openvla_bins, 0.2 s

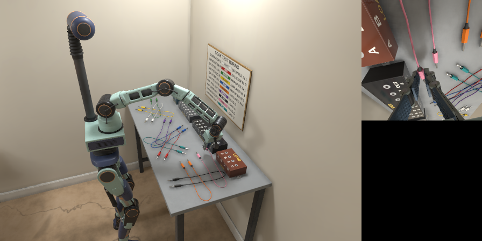R 164 167 1644, -17 53 83, -92 22 -33, 14. Base. Camera 1098, 0 -84 -54

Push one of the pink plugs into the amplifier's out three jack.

127 110 119 102 108 98 0 128 128 128
